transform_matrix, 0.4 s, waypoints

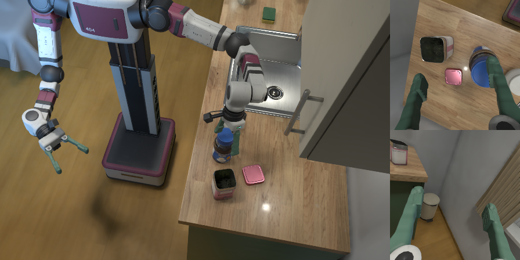R 563 1 1080, 52 84 -14, 85 -51 11, 98. L 415 510 1132, 24 -3 -97, -79 -59 -18, 98. Camera 1024 475 2162, -52 -6 -85, -18 98 3
right matrix: -0.018 0.852 0.524 0.563 0.180 -0.513 0.839 0.001 0.984 0.109 -0.144 1.080; gripper: 0.098
left matrix: 0.564 -0.789 0.244 0.415 -0.809 -0.587 -0.028 0.510 0.165 -0.181 -0.969 1.132; gripper: 0.098

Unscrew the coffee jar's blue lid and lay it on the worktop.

right matrix: -0.018 0.852 0.524 0.563 0.180 -0.512 0.840 0.001 0.983 0.109 -0.144 1.080
left matrix: -0.010 -0.989 0.147 0.392 -1.000 0.006 -0.030 0.509 0.029 -0.147 -0.989 1.143
